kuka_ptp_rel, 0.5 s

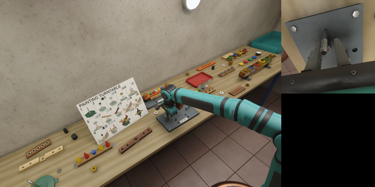R joints -62 6 99 0 74 101, 366 579 49, 0 0 -100, 63 78 0, 26. Base. Camera -304 449 840, 70 33 -64, 35 -93 -11

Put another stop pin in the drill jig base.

PTP_REL {A1 5.90, A2 -0.85, A3 -5.79, A4 0.05, A5 6.64, A6 -5.91}
